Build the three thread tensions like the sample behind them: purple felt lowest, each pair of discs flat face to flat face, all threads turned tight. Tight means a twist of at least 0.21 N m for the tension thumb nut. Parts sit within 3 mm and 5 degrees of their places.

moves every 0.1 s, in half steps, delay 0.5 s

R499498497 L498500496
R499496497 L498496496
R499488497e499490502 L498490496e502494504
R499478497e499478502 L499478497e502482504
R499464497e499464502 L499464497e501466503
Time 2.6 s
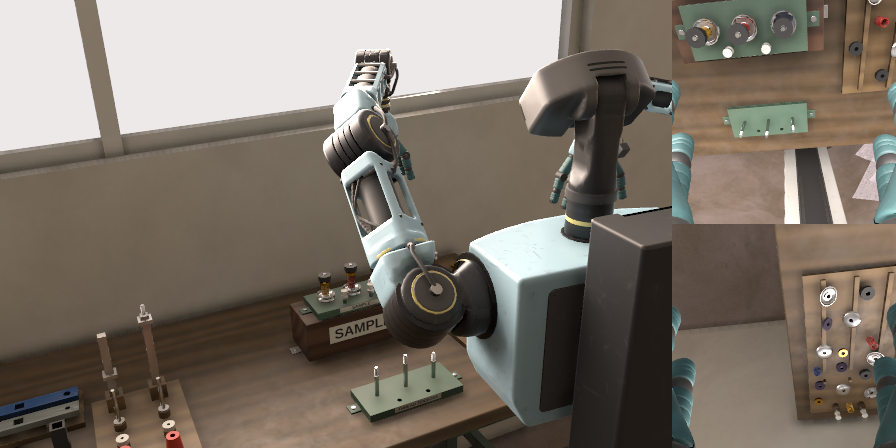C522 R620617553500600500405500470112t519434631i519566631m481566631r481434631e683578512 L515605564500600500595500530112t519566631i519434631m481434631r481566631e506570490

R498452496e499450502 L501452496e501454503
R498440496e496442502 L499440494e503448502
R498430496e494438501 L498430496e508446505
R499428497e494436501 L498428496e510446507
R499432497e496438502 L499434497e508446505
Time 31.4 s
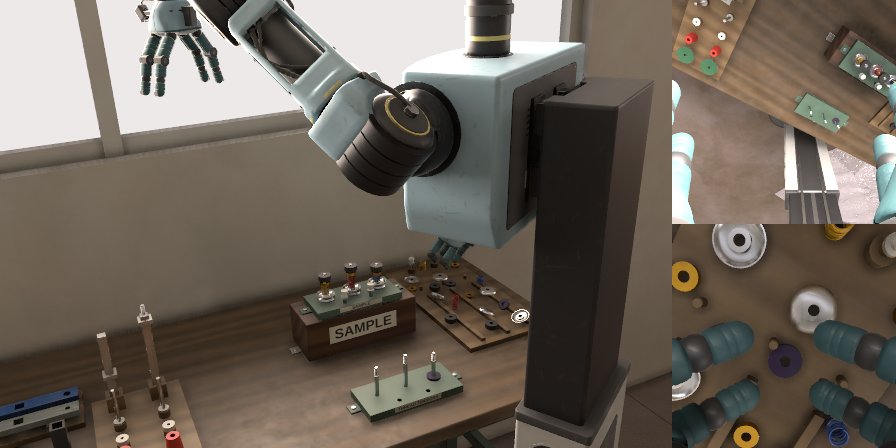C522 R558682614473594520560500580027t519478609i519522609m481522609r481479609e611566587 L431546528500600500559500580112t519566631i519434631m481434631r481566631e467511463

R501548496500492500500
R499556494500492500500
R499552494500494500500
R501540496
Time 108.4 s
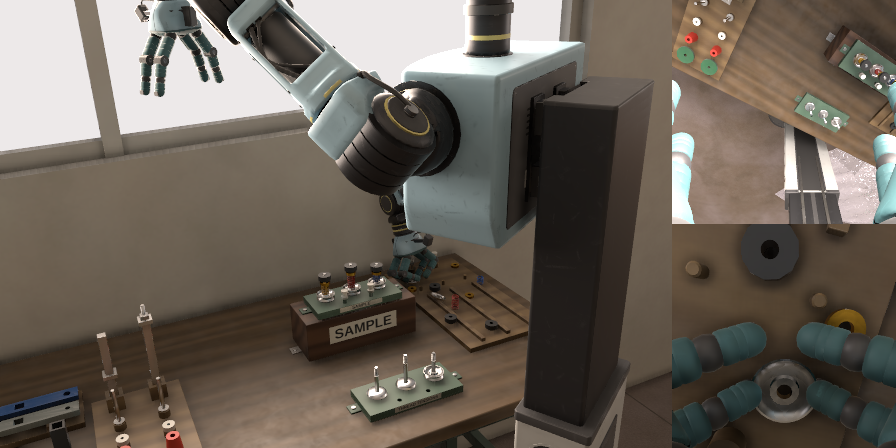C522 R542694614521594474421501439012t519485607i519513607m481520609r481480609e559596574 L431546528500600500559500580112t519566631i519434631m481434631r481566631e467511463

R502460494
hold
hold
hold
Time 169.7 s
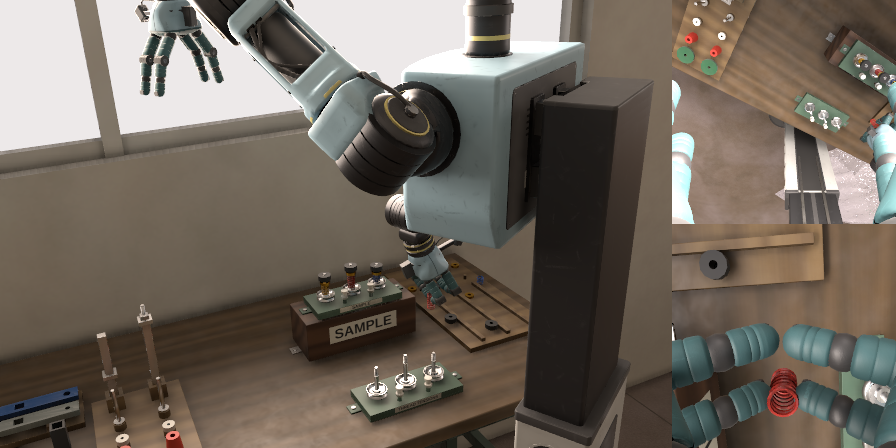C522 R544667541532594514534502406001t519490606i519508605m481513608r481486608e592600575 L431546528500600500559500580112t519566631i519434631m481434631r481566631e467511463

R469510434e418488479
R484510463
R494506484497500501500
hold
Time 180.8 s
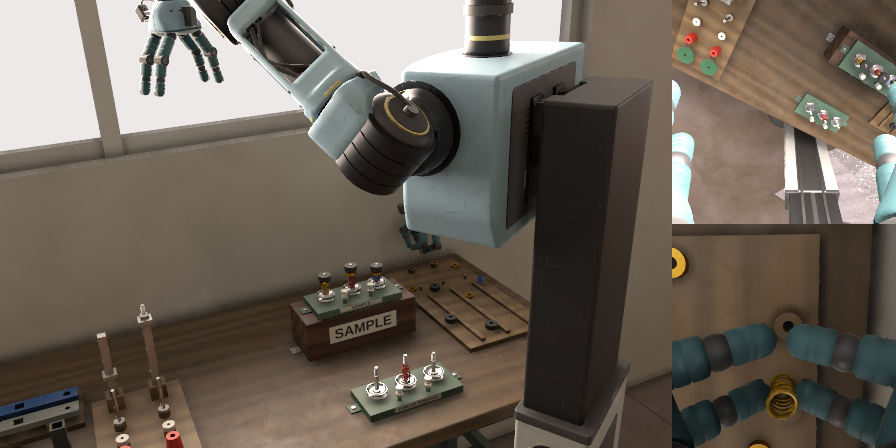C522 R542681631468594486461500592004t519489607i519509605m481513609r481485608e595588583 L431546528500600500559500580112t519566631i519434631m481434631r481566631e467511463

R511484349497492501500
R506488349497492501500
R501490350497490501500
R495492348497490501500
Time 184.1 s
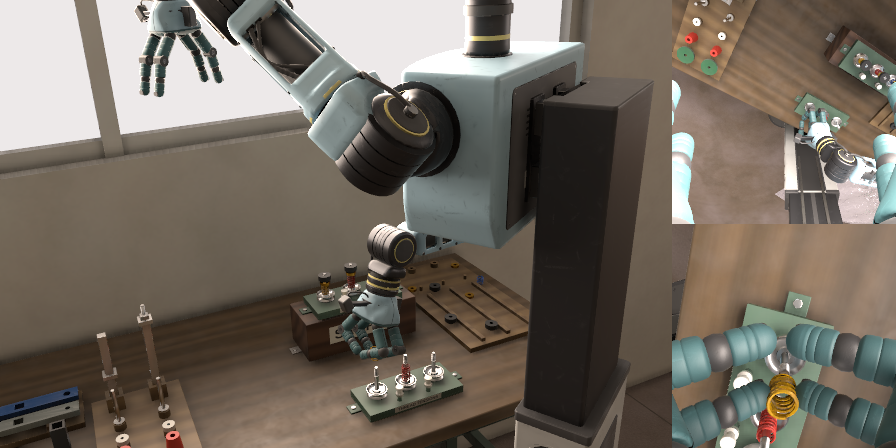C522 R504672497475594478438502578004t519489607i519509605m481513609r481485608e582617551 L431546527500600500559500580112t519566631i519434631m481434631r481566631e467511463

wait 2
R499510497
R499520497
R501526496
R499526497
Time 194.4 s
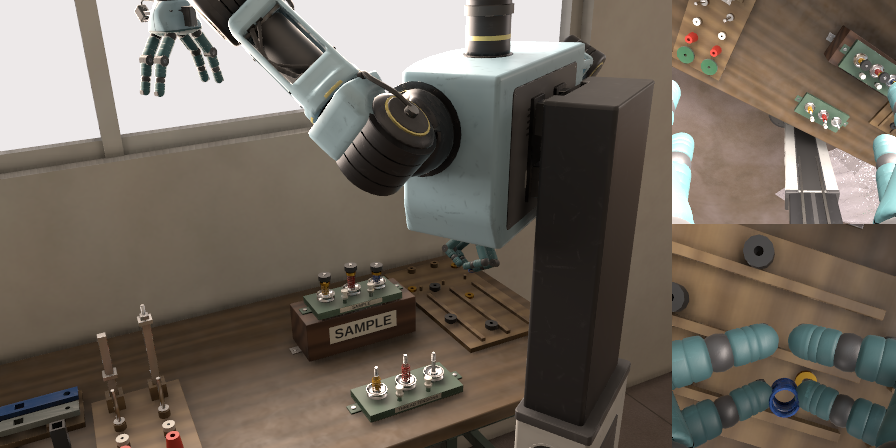C522 R564672580470591473433500574004t519490606i519510606m481514609r481486609e619557583 L431546528500600500559500580112t519566631i519434631m481434631r481566631e467511463

R439496359502488501500
R438498358502488501500
R438498358502488501500
R439500359502490501500
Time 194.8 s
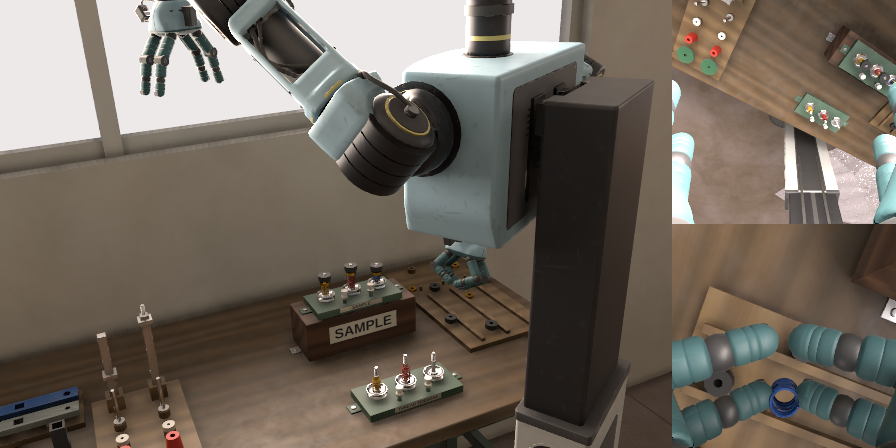C522 R555672557472591470428501569004t519490606i519510606m481514609r481486609e619562583 L431546528500600500559500580112t519566631i519434631m481434631r481566631e467511463

R443502364502492501500
R448506375503494499500
R458510400
R470512430500496500500
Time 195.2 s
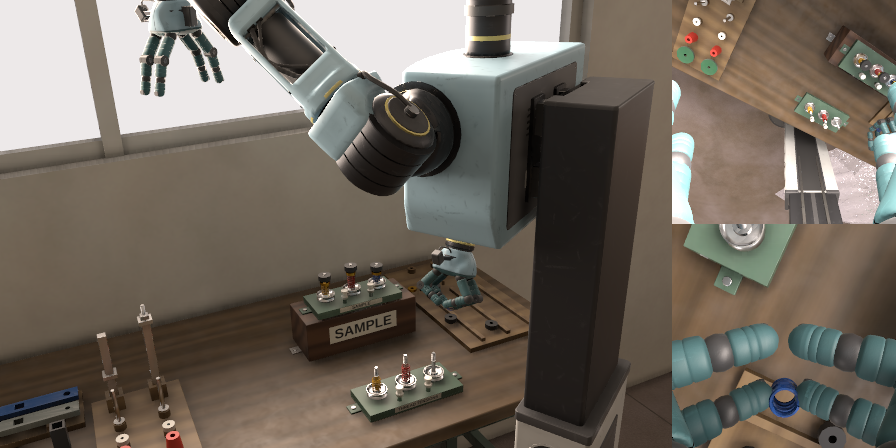C522 R545672535475592469423500564004t519490606i519510606m481514609r481486609e617576580 L431546528500600500559500580112t519566631i519434631m481434631r481566631e467511463

R483508460
hold
hold
R501500496
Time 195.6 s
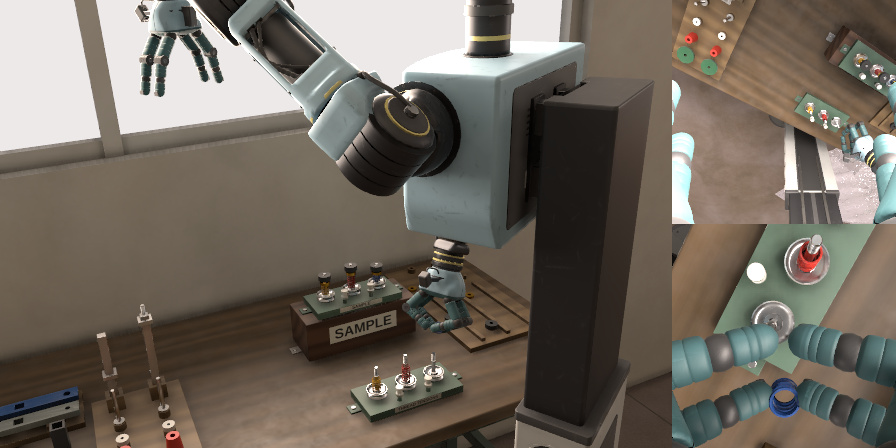C522 R537673515476592469420500560004t519490606i519510606m481514609r481486609e612595571 L431546528500600500559500580112t519566631i519434631m481434631r481566631e467511463

hold
hold
hold
R501510498
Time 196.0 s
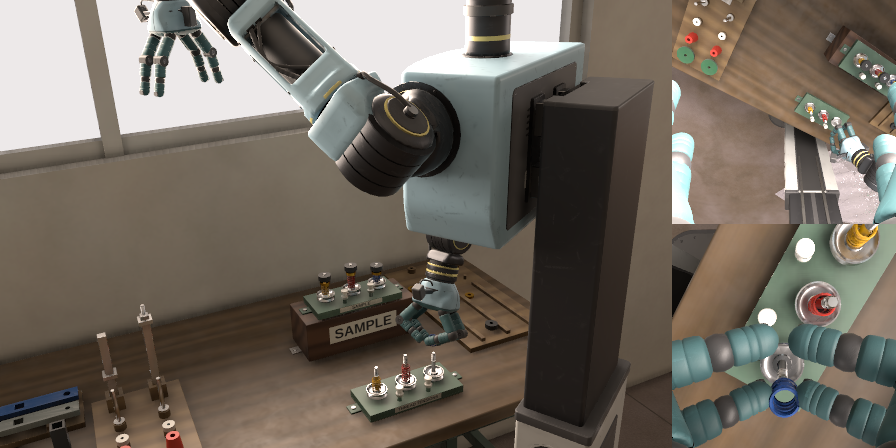C522 R533674508476592468420500559004t519490606i519510606m481514609r481486609e608602566 L431546528500600500559500580112t519566631i519434631m481434631r481566631e467511463

R503522499
R504526498
R503526499
R501528498
R501534498
R501542498
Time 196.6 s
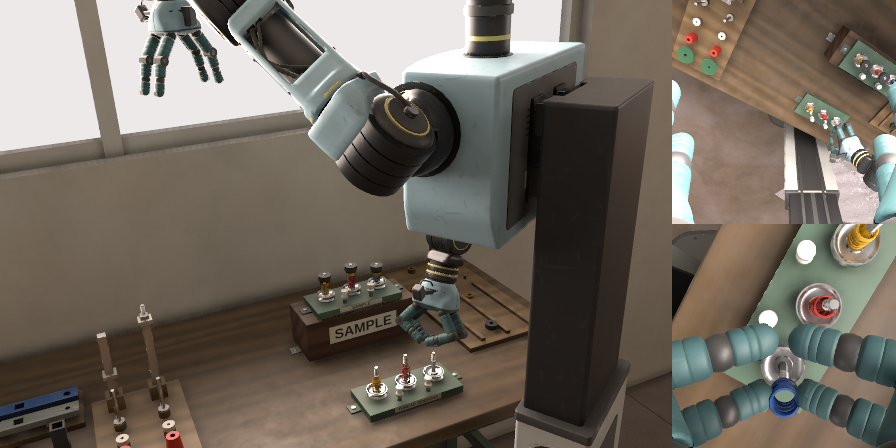C522 R533674508476592468420500559004t519490606i519510606m481514609r481486609e608603566 L431546528500600500559500580112t519566631i519434631m481434631r481566631e467511463

R501548498
R501546498
R501536498
R501524498t500497501i500503501m500498498r500502498
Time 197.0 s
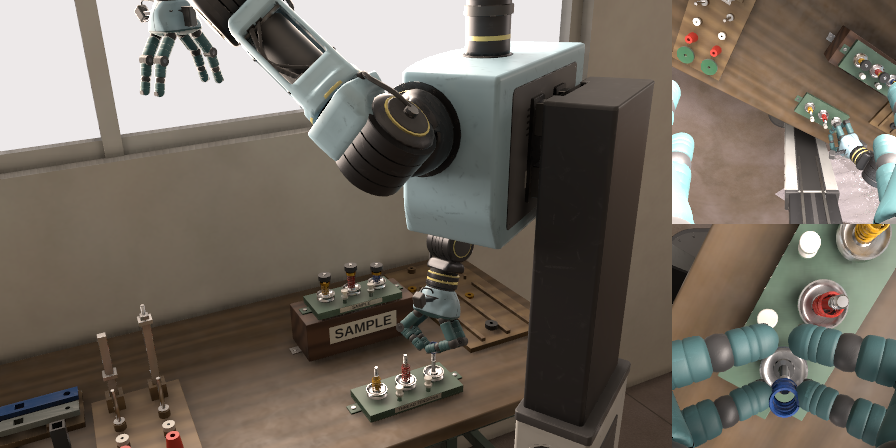C522 R534679508476592468420500559004t519490606i519510606m481514609r481486609e607604565 L431546528500600500559500580112t519566631i519434631m481434631r481566631e467511463

Rt500492502i500508502m500503499r500497499
R501504498t500489502i500511503m500507500r500493500
Rt500491502m500508501r500492501
Rt500495501i500506502
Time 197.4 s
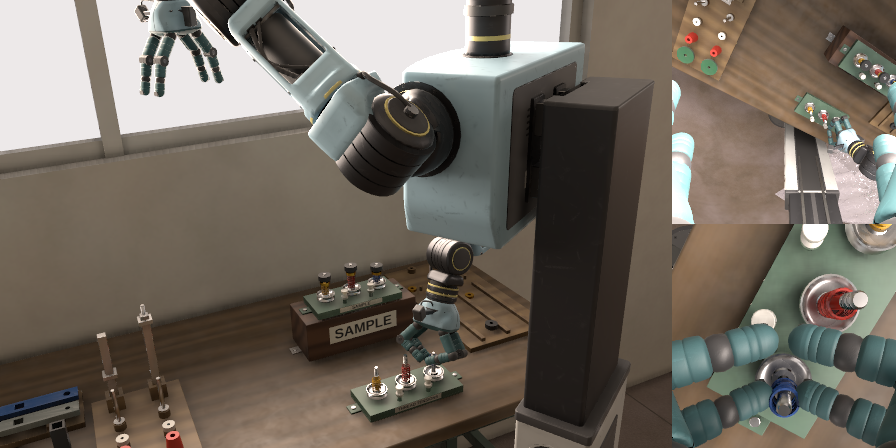C522 R534686508476592468420500559004t519490606i519510606m481514609r481486609e606606563 L431546528500600500559500580112t519566631i519434631m481434631r481566631e467511463

Rm500503501r500497501
Rm500501500
hold
hold
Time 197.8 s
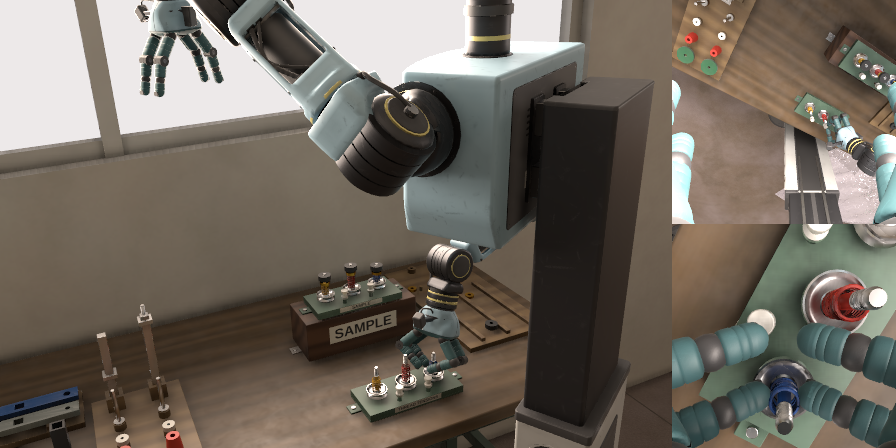C522 R534689508476592468420500559016t519483608i519516607m481516608r481484608e606606562 L431546528500600500559500580112t519566631i519434631m481434631r481566631e467511463

R503484499
R506468506
R516454530503500499500
R528450559504500498500r500501500
R542454590508500496500
R551464612510500492500i500499500m500499500
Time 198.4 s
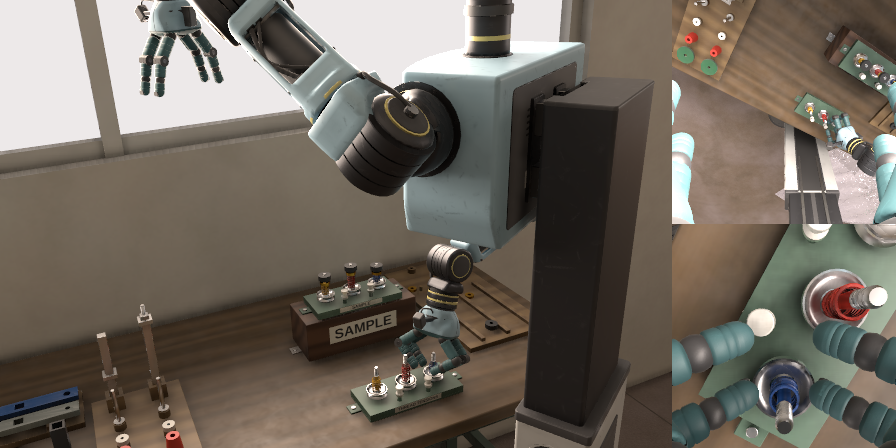C522 R534689508476592468420500559027t519478609i519521609m481522609r481478609e606606562 L431546528500600500559500580112t519566631i519434631m481434631r481566631e467511463

R556476626514500490500t500501500
R555484632515500488500r500501500
R555492634518500488500
R552494635519500486500i500499500m500499500
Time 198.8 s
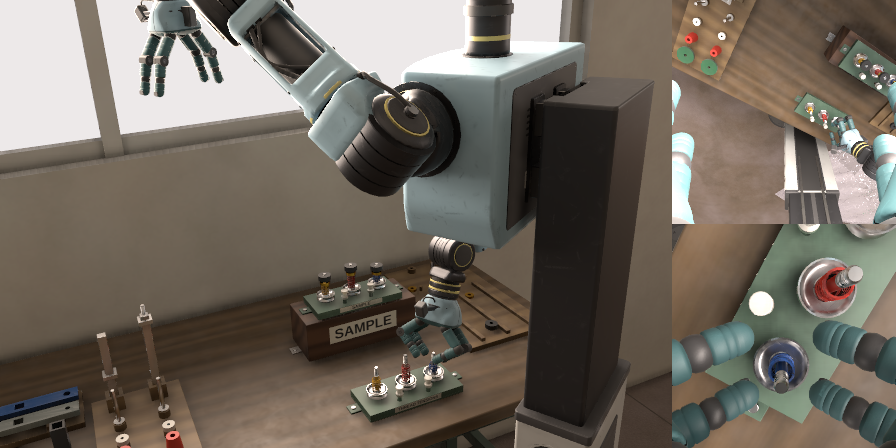C522 R536683512477592469420500560027t519478609i519521609m481522609r481478609e608603565 L431546527500600500559500580112t519566631i519434631m481434631r481566631e467511463

R551498637519500486500i500500501
R549500637520500484500i500499500r500501500
R547502639520502484500r500501500
R546502638522502485500
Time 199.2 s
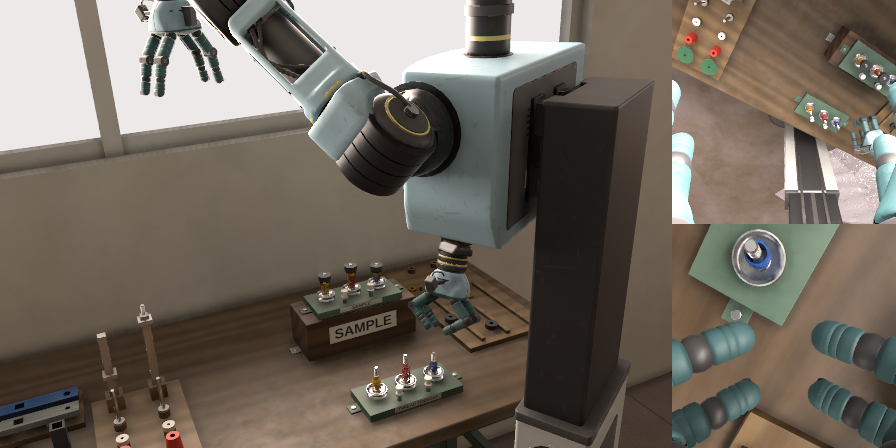C522 R544678530481595475420500559025t519479609i519521609m481521609r481479609e614589575 L431546528500600500559500580112t519566631i519434631m481434631r481566631e467511463

R543502638522500485500t500501500
R540502639522500485500t500500501
R537502640523500484500t500501500
R535502640523500484500i500499500m500499500r500501500
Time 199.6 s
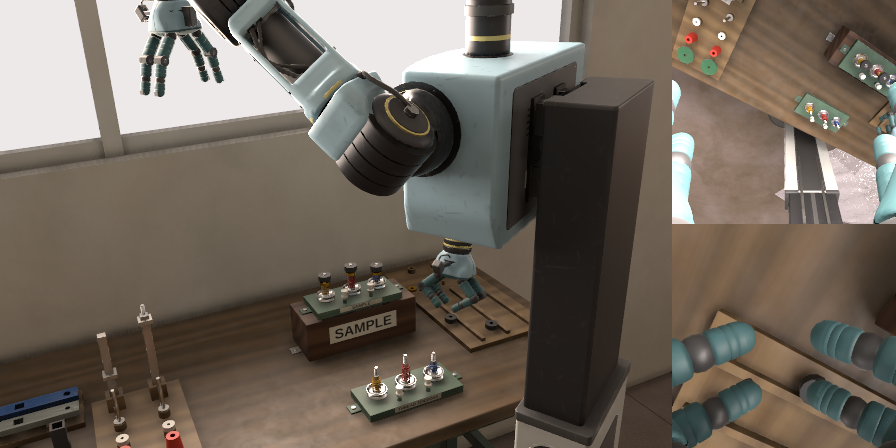C522 R552678552488598484420500559025t519479609i519520609m481520609r481480609e616578580 L431546528500600500559500580112t519566631i519434631m481434631r481566631e467511463

R532502641522500485500r500501500
R532502641520500484500r500501500
R529502641519500486500r500499500
R526502642519500486500i500499500r500501500
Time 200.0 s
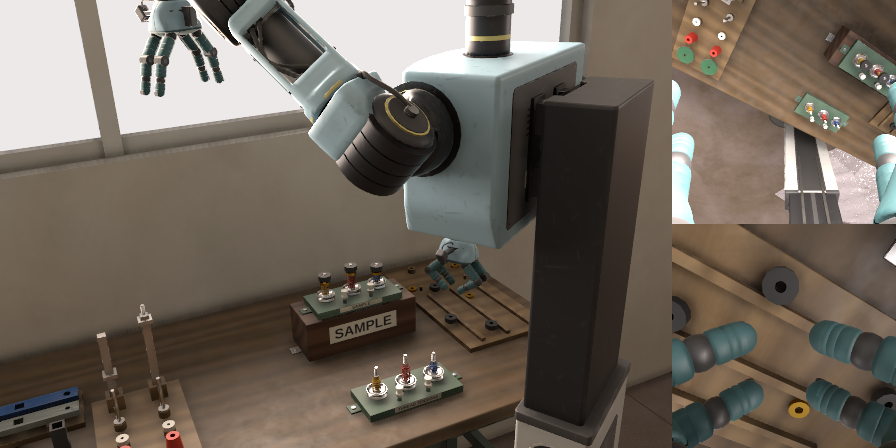C522 R559679574495600494420500560024t519480609i519520609m481520609r481481609e617571582 L431546528500600500559500580112t519566631i519434631m481434631r481566631e467511463

R525504641518500488500t500501500i500500501r500499500e472528506
R522504641518500488500i500500501r500501500
R520508633517500489500i500501500r500499500
R517510624513500492500i500500499r500500501
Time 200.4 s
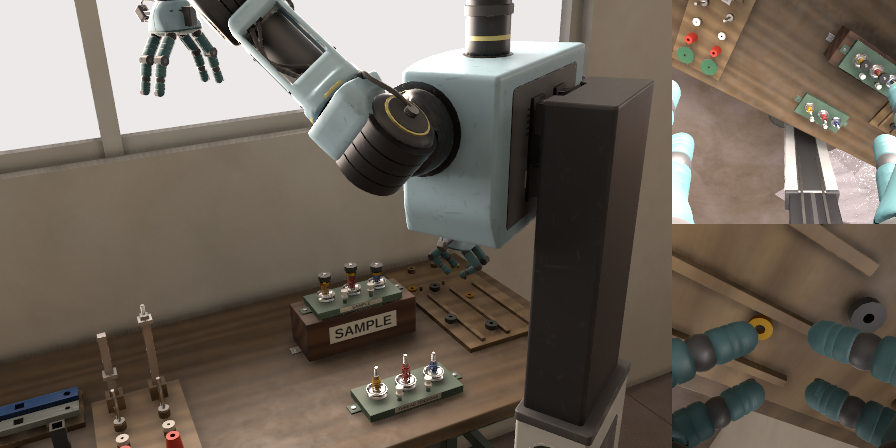C522 R564680596503600505420500560022t519480609i519519609m481519609r481481609e616571583 L431546528500600500559500580112t519566631i519434631m481434631r481566631e467511463

R514512595509500494500r500499500
R509512566r500501500
R503508535r500500499
hold
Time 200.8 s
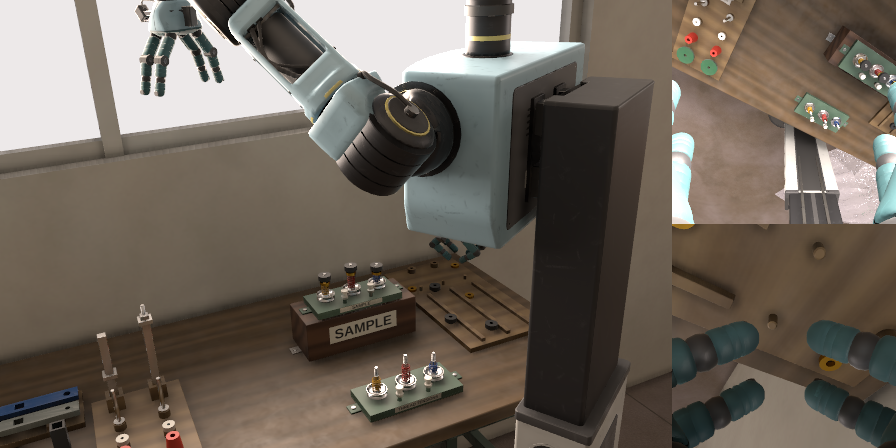C522 R568680619510599513420500560022t519481609i519519610m481519609r481481609e612574584 L431546528500600500559500580112t519566631i519434631m481434631r481566631e467511463

R501500503503500499500
R501500498
hold
hold
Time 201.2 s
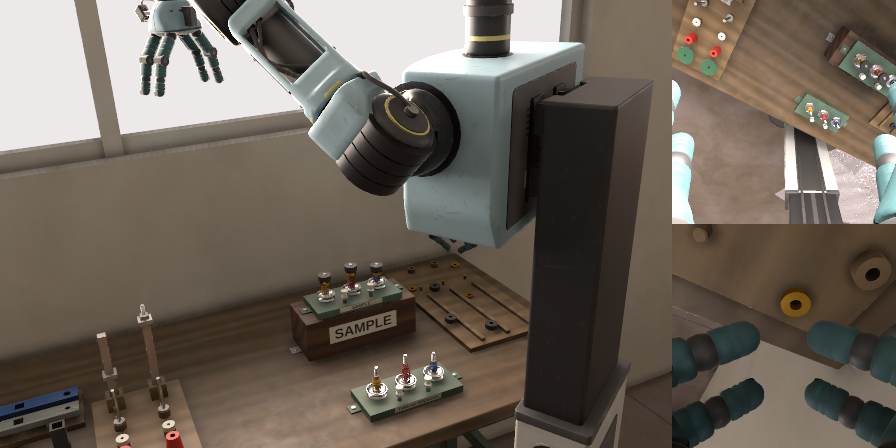C522 R571682636514597518420500560021t519481609i519519609m481519609r481481609e606581584 L431546528500600500559500580112t519566631i519434631m481434631r481566631e467511463

R503512502500502500500
R506528509500506500500
R508546510502508501500
R508556510502508501500
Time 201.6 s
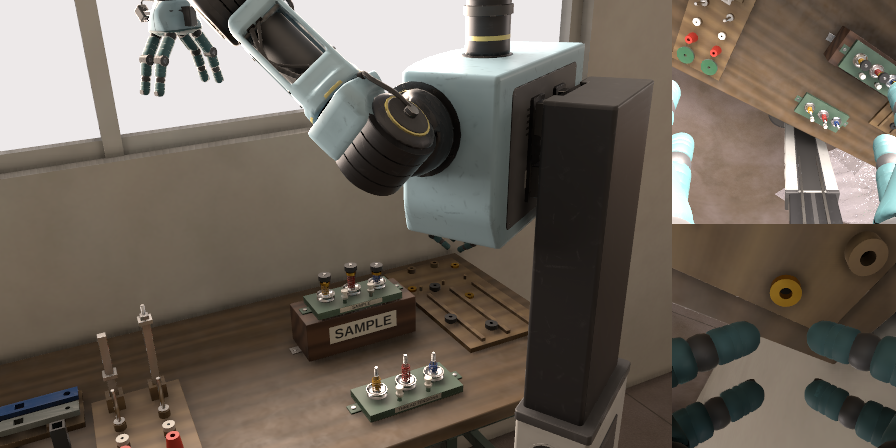C522 R571683639514597519420500560021t519481609i519519609m481519609r481481609e605582584 L431546528500600500559500580112t519566631i519434631m481434631r481566631e467511463

R507554504
R504542501
R503526499
R501512498501498498500t500505500i500495500m500495500r500504500
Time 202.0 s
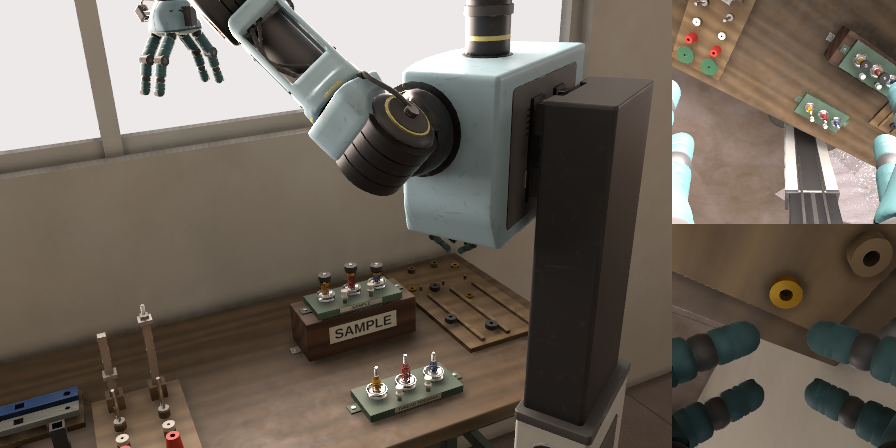C522 R571685639515597519420500561021t519481609i519519609m481519609r481481609e603584584 L431546528500600500559500580112t519566631i519434631m481434631r481566631e467511463

R501502498501496498500
Rt500505500m500495500r500504500
R499498497500496500500t500505500i500495500m500495500r500504500
R499498497500496500500t500499500i500501500m500495500r500504500
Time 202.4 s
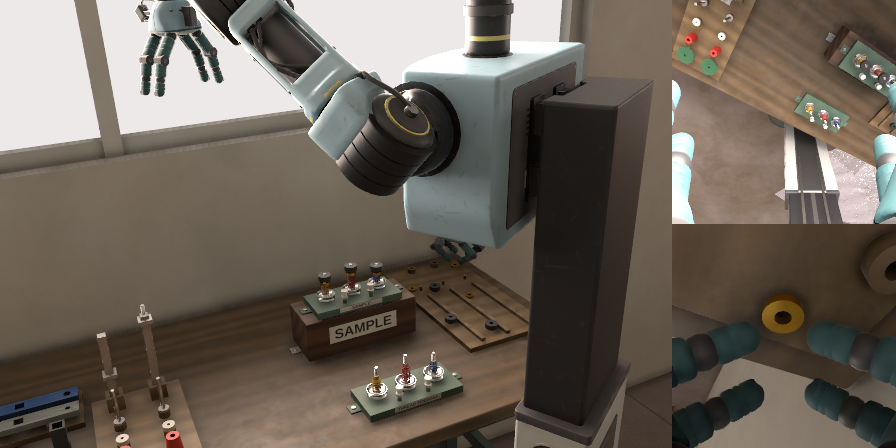C522 R572693641515597519423500563021t519481609i519519609m481519609r481481609e597590582 L431546528500600500559500580112t519566631i519434631m481434631r481566631e467511463

R499498497500496500500r500504500
R499498497500496500500t500501500i500499500m500500499r500500501
R501488498t500503499i500496499m500499499r500501499
R501476498
